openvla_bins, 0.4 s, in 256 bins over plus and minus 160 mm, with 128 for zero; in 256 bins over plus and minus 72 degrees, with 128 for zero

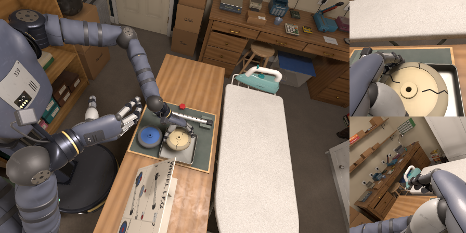R -157 -41 482, 2 -66 75, 100 6 2, 96, tips 15 -12 123, 21 106 124, 4 106 125, -13 107 122, -28 104 102. L 18 104 887, -2 85 53, -97 12 -21, 96, tips 16 20 119, 22 -115 119, 4 -113 122, -13 -109 121, -28 -105 102. Camera 888, 11 -54 -83

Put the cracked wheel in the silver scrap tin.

128 128 128 128 128 128 255 128 128 128 128 128 128 128 128 128 128 128 128 128 128 128 130 156 151 128 128 128 255 127 128 128 127 129 128 128 128 128 128 129 129 128 128 128
